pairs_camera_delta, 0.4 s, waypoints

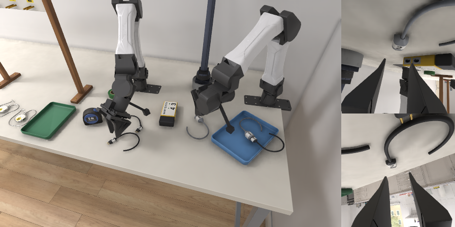R -205 72 795, -45 89 9, 72 42 -55, 35. L 122 -6 852, -38 10 92, -85 35 -39, 40. Camera 630, -2 -73 -68

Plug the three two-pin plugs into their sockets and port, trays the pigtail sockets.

R: position x=-10 y=+14 z=+14 rotation rx=-0.1 ry=+1.2 rz=+2.7 grip=+1 | L: position x=+2 y=+29 z=+26 rotation rx=+0.1 ry=+1.3 rz=+0.2
